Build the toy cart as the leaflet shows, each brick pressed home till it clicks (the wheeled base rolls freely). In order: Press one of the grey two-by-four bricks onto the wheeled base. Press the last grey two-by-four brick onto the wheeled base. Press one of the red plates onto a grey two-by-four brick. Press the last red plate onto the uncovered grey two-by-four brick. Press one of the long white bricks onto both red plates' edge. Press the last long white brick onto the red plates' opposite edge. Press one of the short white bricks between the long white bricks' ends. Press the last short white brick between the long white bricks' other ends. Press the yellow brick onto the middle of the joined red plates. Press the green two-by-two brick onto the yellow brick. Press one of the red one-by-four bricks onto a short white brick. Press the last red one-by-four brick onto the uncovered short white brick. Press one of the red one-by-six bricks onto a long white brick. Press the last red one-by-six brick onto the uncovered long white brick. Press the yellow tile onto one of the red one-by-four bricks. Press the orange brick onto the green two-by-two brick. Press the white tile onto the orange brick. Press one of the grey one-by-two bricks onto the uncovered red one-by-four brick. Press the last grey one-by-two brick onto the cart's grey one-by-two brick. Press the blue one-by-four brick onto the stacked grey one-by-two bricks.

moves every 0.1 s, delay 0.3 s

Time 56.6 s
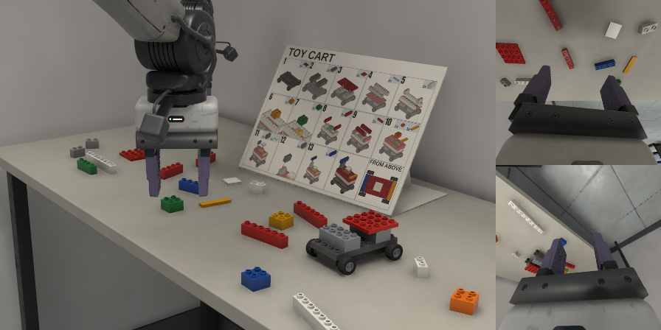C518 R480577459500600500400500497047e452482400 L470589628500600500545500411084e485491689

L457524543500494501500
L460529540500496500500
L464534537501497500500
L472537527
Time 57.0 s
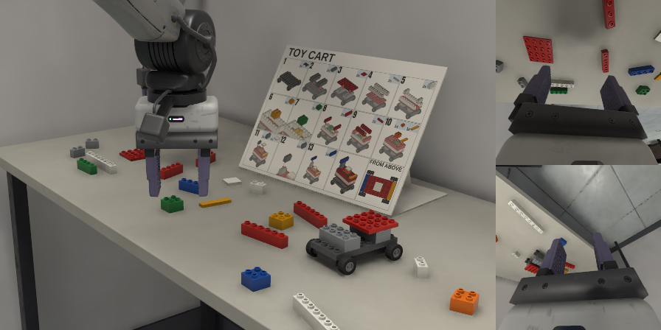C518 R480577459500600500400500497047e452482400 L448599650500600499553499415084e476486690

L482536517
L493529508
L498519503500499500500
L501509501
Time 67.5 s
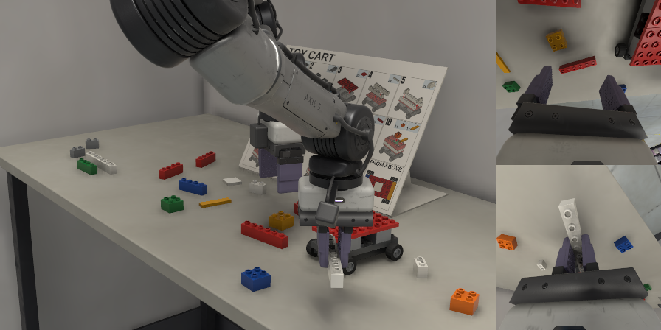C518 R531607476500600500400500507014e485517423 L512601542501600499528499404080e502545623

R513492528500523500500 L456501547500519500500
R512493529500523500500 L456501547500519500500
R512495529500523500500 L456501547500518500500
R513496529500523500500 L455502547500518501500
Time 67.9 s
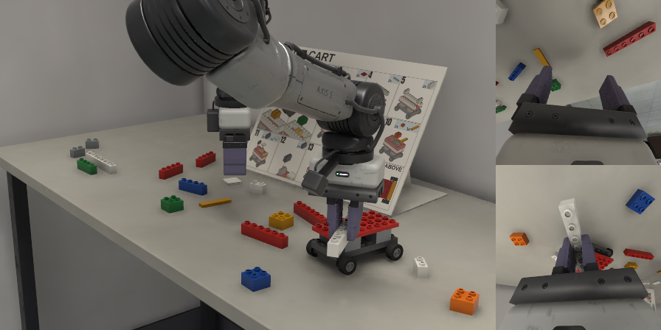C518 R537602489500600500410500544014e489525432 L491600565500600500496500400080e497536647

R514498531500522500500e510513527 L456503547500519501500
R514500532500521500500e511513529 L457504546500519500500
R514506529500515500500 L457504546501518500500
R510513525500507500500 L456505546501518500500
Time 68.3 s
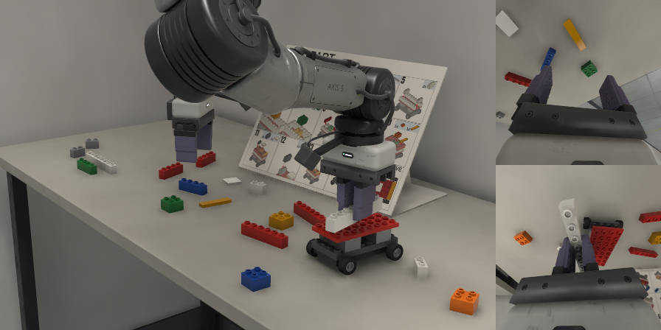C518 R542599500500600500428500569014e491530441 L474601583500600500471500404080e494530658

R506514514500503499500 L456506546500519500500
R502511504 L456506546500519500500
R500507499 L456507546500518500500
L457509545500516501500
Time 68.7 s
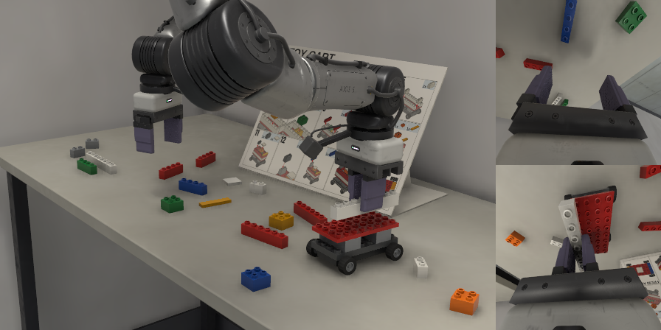C518 R548603514500600500445500584014e496535455 L452603606500600500443500418080e489520670

L458512546500513501500
L459514544500509500500
L464517536500505500500
L473519528
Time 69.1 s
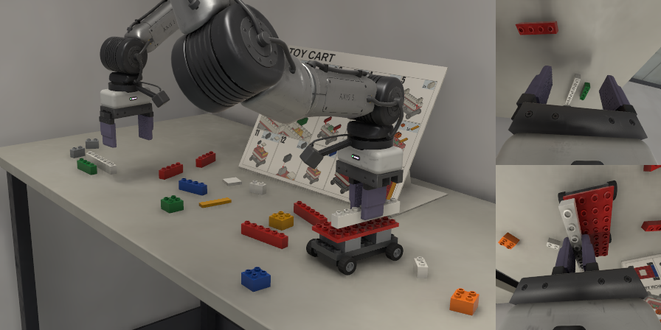C518 R548605514500600500446500584014e496536455 L433607626500600500423500436080e483516673

L486519515
L496515505501500500500
L501509499
hold
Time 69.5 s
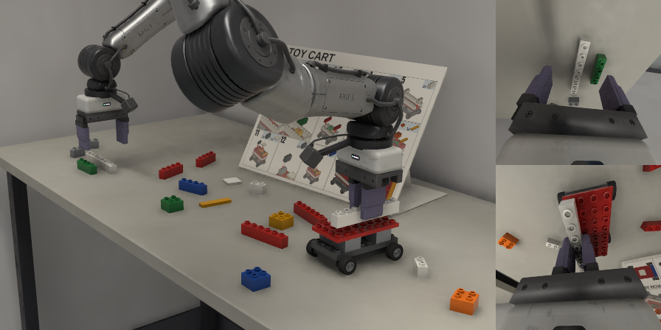C518 R548605514500600500446500584014e496536455 L420613640500600500419500441080e477517672

hold
hold
L500500500
hold
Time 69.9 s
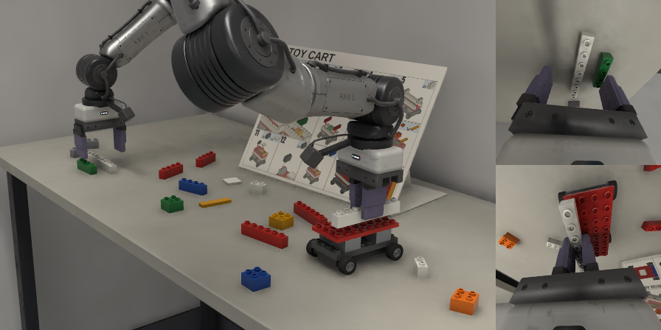C518 R548605514500600500446500584014e496536455 L419618641500600500419500441080e475519669

hold
R501500500
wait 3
R500503500 L499500500500500500460
R499506499 L498501501500500500460
R499507500 L498501501499500500460
R500506500 L499501500499500500460
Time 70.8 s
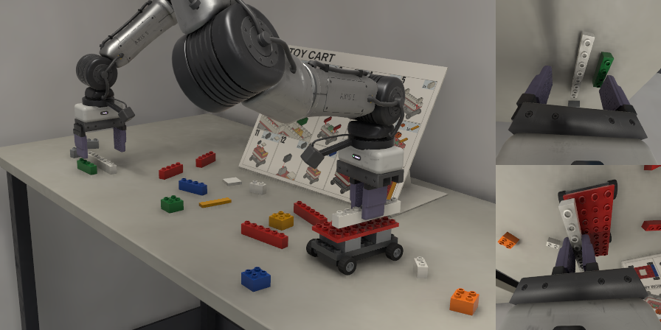C518 R548605514500600500446500584014e496536455 L419618641500600500419500441080e475519669

R500505500 L500504500500500500460
R500506500 L501507500
R499509500 L500509499
R499513500 L500509500
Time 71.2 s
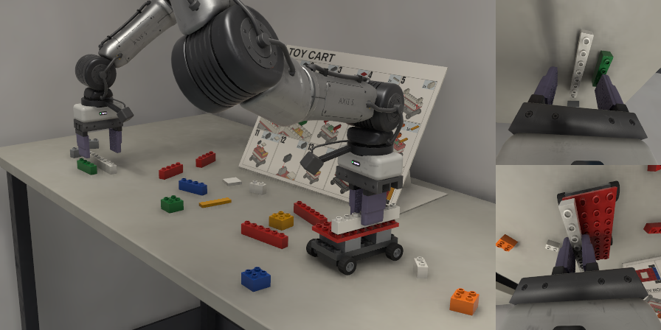C518 R548608514500600500446500584014e496536457 L418618642500600500419500441055e475519669

R497514499 L499508501
R496510498 L499506500
R495506497 L499505500
R496501497 L499503500
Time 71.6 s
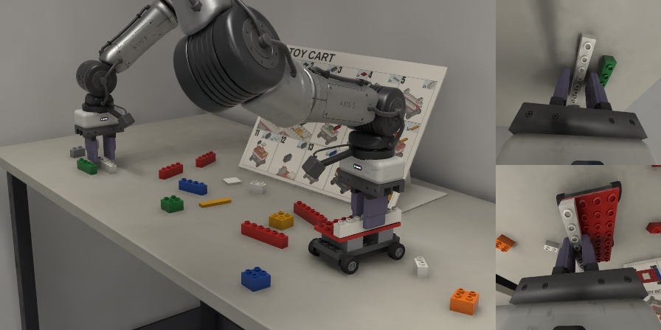C518 R549610514501600500446500584015e496536458 L419622641500600500419500441029e474521667

R497500498 L499501501
hold
hold
hold
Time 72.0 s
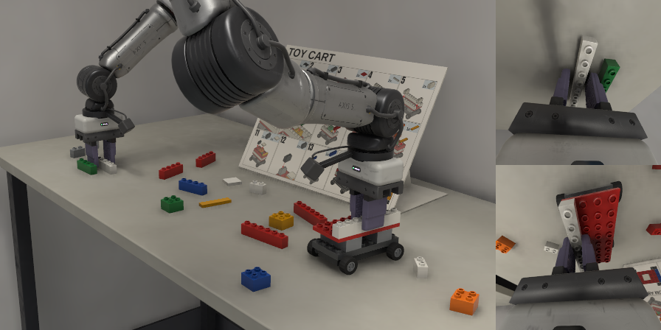C518 R548610514501600500446500584014e495537457 L419624641500600500419500441029e473522666

hold
R500500500
hold
R500500500500500501521 L500500499500500500471
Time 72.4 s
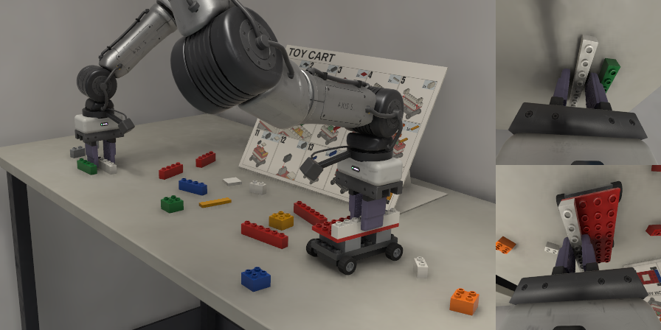C518 R548610514501600500446500584014e495536457 L419624642500600500419500441029e473522666

hold
L500500500
hold
hold
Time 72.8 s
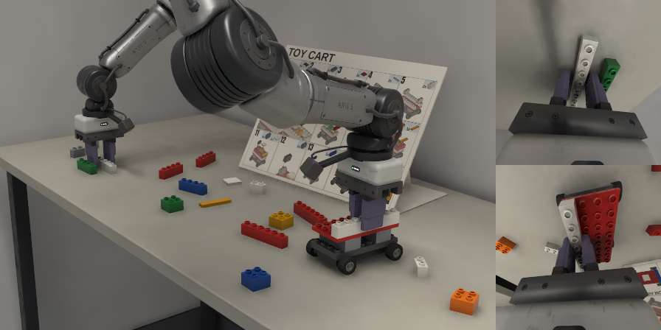C518 R548610514500600500446500584014e495536457 L419624641500600500419500441029e473522666

hold
R500496500500501500500 L500495500
R500490500499503501500 L501487499
R500487500498508502500 L509477492500498500500
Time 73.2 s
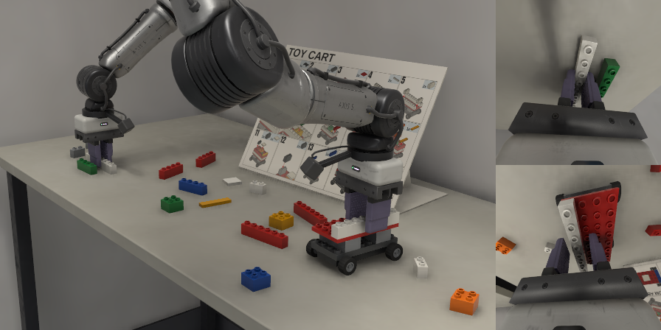C518 R548610514500600500446500584035e495536457 L419624641500600500419500441015e473522666

R501486500498515504500 L521469480500496500500
R502486499498520506500 L533468469500491500500
R502487498497522507500 L540473462500486500500
R502488498498522508500 L544478458500483499500
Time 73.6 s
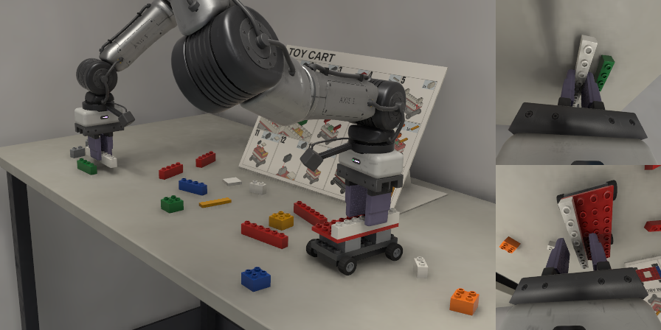C518 R548606514498600499451500587035e496536457 L420618640500600500420500440015e475519669

R503489498499522508500 L545482457500482499500
R505490497499523508500e504500505 L546485456500481500500
R506491497499523508500e505499505 L546486456499481500500
R508493496500522507500 L546488456499482500500
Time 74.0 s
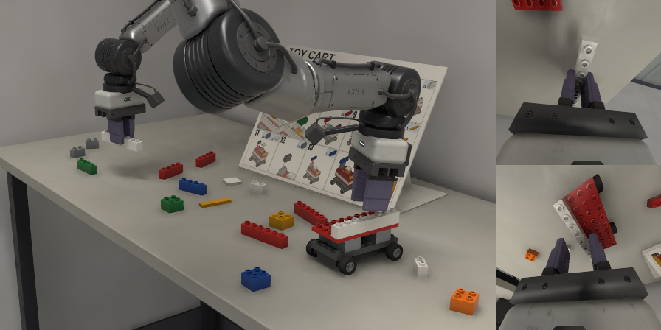C518 R549600513486599498484499599035e496537460 L438605623500600500435500424015e485515674

R509496496501522507500 L545490456500482500500e514515485
R509498496502523508500 L545491455500481500500
R510499496503523507500 L546491456500481499500
R510502497503522507500 L546492457500481499500
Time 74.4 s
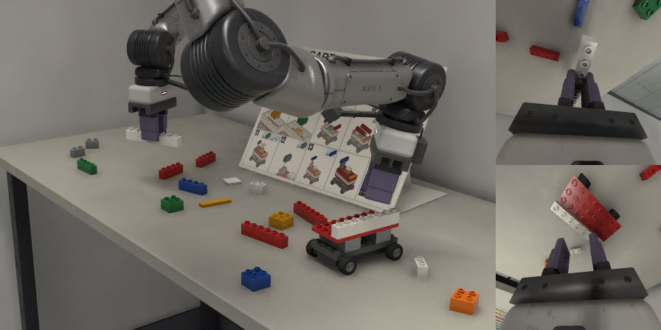C518 R551597512475597505519500598035e498537463 L458599604499600500458500409015e490520670

R510504497503522507500 L546493456500481500500
R510504497504522506500 L546494455500482500500
R510505497505522505500 L547495455500482500500
R509507497505523505500 L546496456500481500500
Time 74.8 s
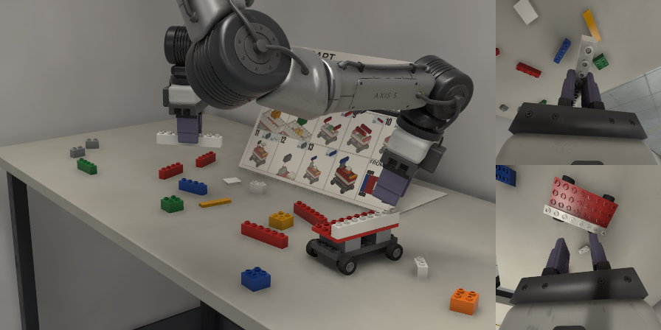C518 R555596510469593517547500588035e498538466 L476596587500600500483500401015e494526663

R509507499506523505500 L546497456500481499500
R509507499506522504500 L546498456500482499500
R509508498506522504500 L546498456500482500500
R509508498507522503500 L546499456500482500500
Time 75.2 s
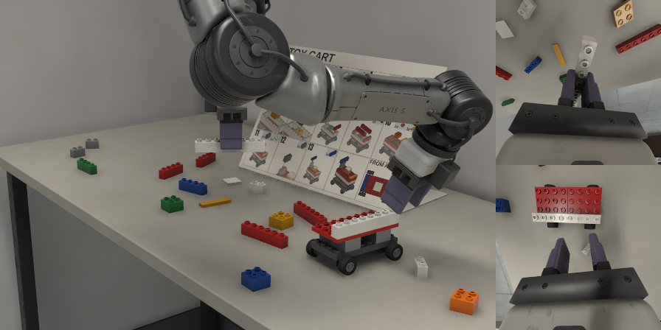C518 R560599509470588536577500564035e498539469 L499593565500600500515500401015e500538644

R509509499507522502500 L546501456500482499500
R508510499507523502500 L546503456500485499500
R508511498507523502500 L546505456499489500500
R508513499507520501500 L542509461499493500500e518501455
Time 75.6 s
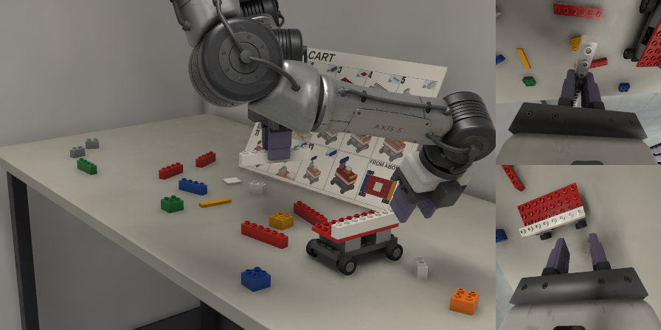C518 R564603508480582554594500535035e496540472 L519593546500600500541500409015e507544623

R507518499505516500500 L533514468
R504519499503510500500 L521517479500499499500
R501516500501504499500 L510516492
R501509500500501499500 L502512499
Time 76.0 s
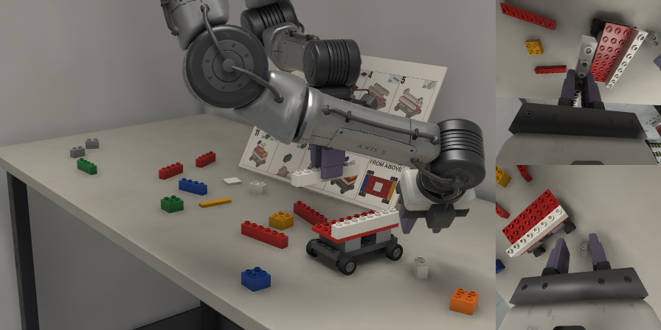C518 R567607508495576565600501507035e494541474 L536595529499600500554500416015e513545608

R500504501
R500501500
hold
hold
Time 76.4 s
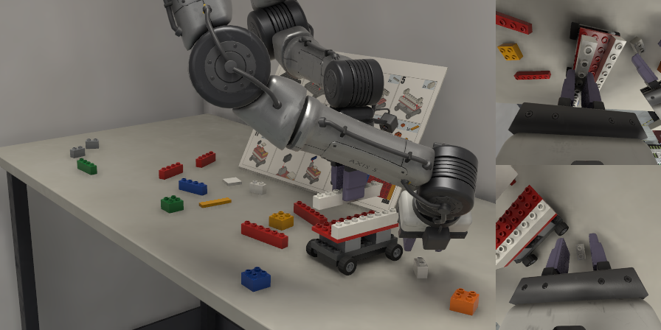C518 R568614508502574567600500497035e495541476 L541602524500600500555500416015e516544600

hold
hold
L500501501
hold
hold
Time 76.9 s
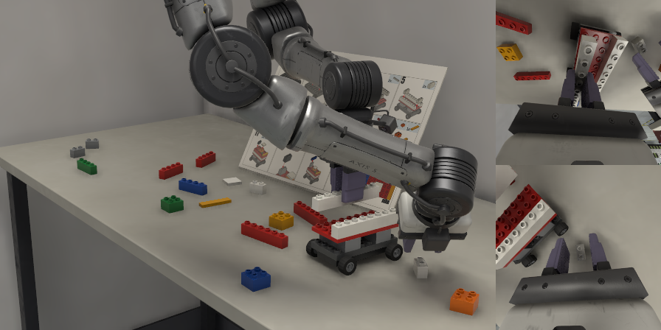C518 R568614508502574567600500497035e495541476 L541602524500600500554500416015e516544601

hold
R500503499 L500505500
R499506498 L501510500
R499506499 L501512499
R500506500 L500510499
